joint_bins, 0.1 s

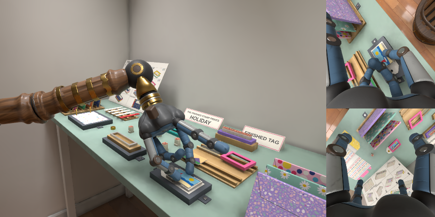R joints 48 56 -54 100 64 -116 33, 712 -308 260, 8 19 -98, 100 1 9, 195, tips 0 -110 179, 109 0 179, 0 109 179, -109 0 179. L joints 60 32 -83 108 64 -85 39, 589 49 42, 1 -61 -79, -100 -2 0, 24, tips 0 21 178, 144 0 159, -1 -23 182, 24 0 130. Torso joints 388. Camera 239 -250 329, 66 70 -27, 73 -68 2

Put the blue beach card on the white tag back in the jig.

128 128 128 128 128 128 128 255 128 128 128 128 128 128 128 128 128 128 128 128 127 128 129 126 129 128 127 12 128 128 128 128 128 128 128 128 128 128 128 128 128
